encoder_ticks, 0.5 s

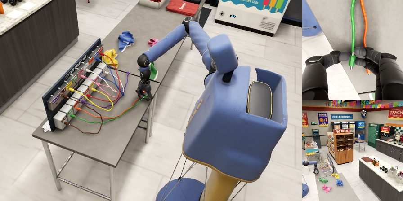R joints 88 63 -115 119 -70 -15 169, 562 -419 14, -2 -6 -100, 91 -42 1, 8, tips 0 -17 157, 15 11 159, -15 16 159. Torso joints 763. Base. Camera 150 1082 1547, 16 -69 -71, -95 -30 8
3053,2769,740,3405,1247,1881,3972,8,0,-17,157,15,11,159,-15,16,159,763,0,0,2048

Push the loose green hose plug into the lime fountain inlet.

3140,2756,777,3514,1185,1950,3883,0,0,4,144,15,-9,148,-15,-3,149,763,0,0,2048
